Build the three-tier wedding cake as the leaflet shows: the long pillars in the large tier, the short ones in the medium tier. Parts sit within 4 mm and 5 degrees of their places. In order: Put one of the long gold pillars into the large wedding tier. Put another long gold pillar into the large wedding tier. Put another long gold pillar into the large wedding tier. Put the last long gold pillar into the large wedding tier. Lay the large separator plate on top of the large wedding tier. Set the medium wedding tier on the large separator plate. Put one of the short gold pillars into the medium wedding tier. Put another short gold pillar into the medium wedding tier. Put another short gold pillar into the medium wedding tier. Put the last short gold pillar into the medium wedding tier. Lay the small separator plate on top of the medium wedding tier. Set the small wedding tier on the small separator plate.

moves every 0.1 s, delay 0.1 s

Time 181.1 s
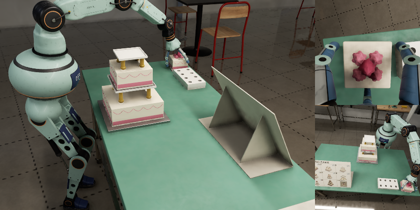C529 R529676718537593509474520405142t500420646i569540647m431540647e447575666

hold
Rt500506500i496497500m504498500
hold
Rt500505500i496497500m504498500
Rt500503500i496498500m503498500
Rt500502500i496498500m503498500
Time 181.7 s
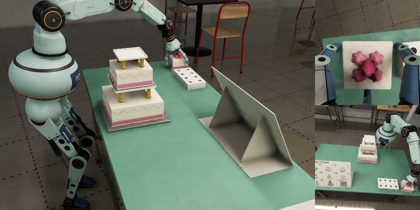C529 R529676718537593509474520405129t500428647i563536647m437536647e447575666

Rt500502500i496498500m503498500
Rt500502500i496498500m503498500
Rt500503500i496498500m503498500
Rt500503500i496498500m503498500
Rt500503500i496498500m503498500
Rt500503500i496498500m503498500
Rt500503500i500500499m503498500
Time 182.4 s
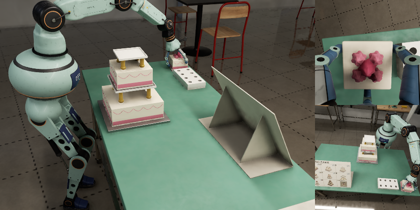C529 R529676718537593509474520405116t500433647i556533646m443533647e447575666

Rt500498500i501500500m503498500
Rt500503501i493496501m505497501
Rt500515501i478487501m520489501
Rt500527500i465480497m533481498
Rt500530498i462478494m537479495
hold
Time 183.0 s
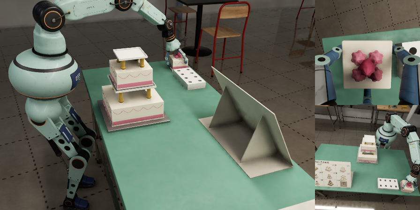C529 R529676718536593509474519405110t500436647i553532647m446531647e447575666

Ri464477494
Rm536480495
Ri464476494
R500499500
R500492500
R500482499
R498469493
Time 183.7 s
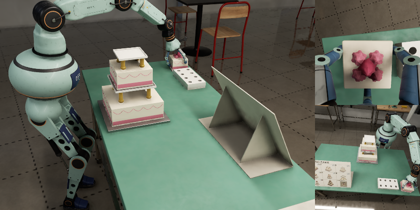C529 R529673718536593509474519405108t500437647i553533647m447530648e447572666

R494460484500498500500
R489457474500497500500t500527499i465474494
R486457466500497500500
R484461461500497500500
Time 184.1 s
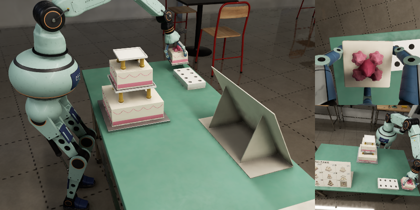C529 R525656708537592511478520405108t500437647i553533647m448530648e444549659

R483463459500498501500
R483466458500498501500i465474494m534482495
R482466458
R481467457499499501500
